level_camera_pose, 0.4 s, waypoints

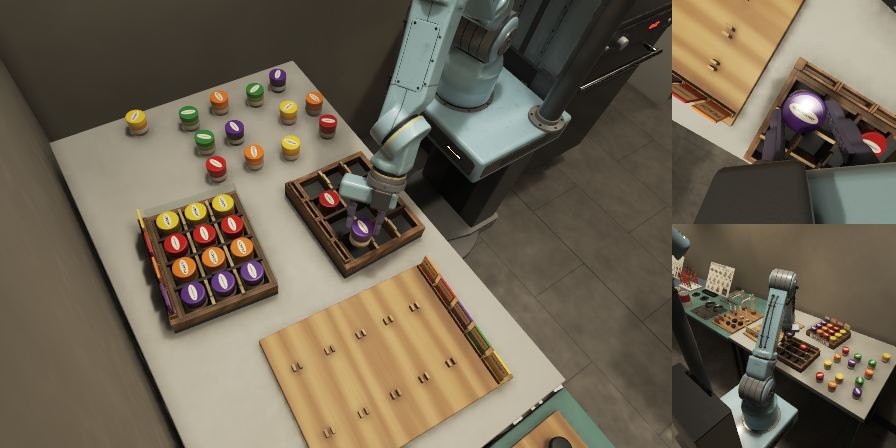R 140 755 487, -11 89 -44, -96 1 27, 41. Base. Camera 861, 8 84 54, 100 -9 0
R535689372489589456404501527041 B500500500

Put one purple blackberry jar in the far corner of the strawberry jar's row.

R535698372489589456404501528031 B500501500
